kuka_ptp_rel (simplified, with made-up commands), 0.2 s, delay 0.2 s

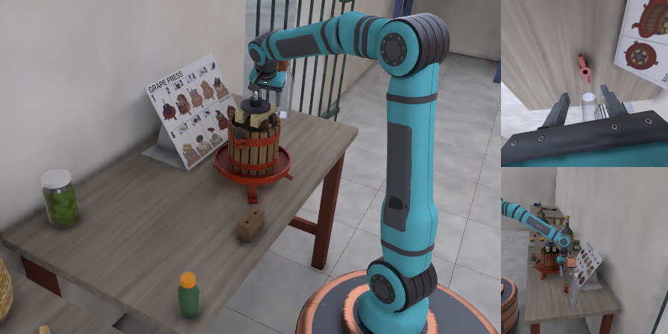R joints 8 8 105 -20 56 63, 744 -163 137, 16 -31 -94, 88 48 0, 57. Camera -298 899 837, 61 -58 -55, -67 -74 4

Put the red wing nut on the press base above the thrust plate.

PTP_REL {A1 -0.04, A2 0.52, A3 0.67, A4 -0.40, A5 -1.09, A6 0.64}
